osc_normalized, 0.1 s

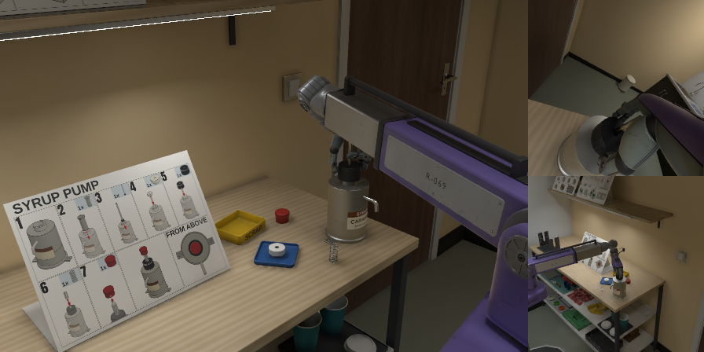R 614 -355 195, 2 0 -100, -48 -88 -1, 63, tips 15 9 122, 24 87 123, 7 87 123, -8 32 78, -18 32 70. Base. Camera -47 709 697, 61 -69 -39, -75 -66 -1

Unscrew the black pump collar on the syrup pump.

[-0.001, -0.002, -0.002, -0.002, -0.001, -0.278, -0.36, 0.000, 0.000, 0.000, 0.000, 0.000, 0.000, 0.000, 0.000, 0.000, 0.000, 0.000, 0.000, 0.000, 0.000, 0.000, 0.000, 0.000, 0.000]
